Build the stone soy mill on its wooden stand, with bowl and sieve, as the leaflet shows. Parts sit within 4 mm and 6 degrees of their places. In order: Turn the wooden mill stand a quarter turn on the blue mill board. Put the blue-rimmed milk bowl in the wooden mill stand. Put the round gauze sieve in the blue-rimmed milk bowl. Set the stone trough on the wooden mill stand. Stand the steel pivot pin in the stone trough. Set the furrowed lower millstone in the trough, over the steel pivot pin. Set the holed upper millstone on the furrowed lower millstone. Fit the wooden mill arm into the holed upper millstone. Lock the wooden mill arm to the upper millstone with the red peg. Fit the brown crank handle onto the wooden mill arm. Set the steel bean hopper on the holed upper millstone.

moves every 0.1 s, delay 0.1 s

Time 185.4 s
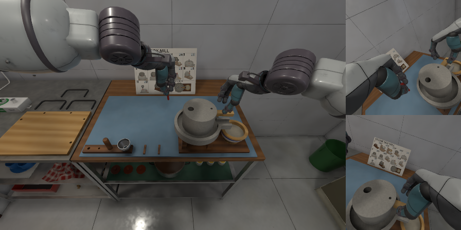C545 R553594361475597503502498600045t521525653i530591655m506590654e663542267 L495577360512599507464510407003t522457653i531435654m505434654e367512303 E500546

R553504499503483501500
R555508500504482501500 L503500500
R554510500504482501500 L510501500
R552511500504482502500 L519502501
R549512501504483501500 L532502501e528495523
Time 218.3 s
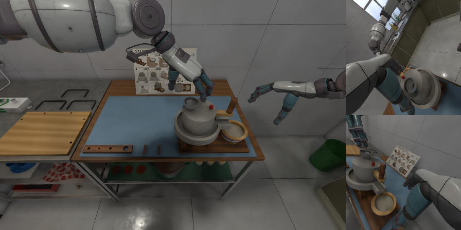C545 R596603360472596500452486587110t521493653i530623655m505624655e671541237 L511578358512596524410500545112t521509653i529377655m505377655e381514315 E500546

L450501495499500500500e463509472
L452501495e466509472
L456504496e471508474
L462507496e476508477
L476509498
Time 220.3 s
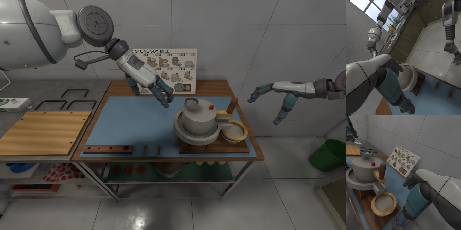C545 R596603361472596500452486587110t521493653i530623655m505624655e672541237 L480583354512597523411501545110t521507653i530377655m505377655e359521296 E500546

done
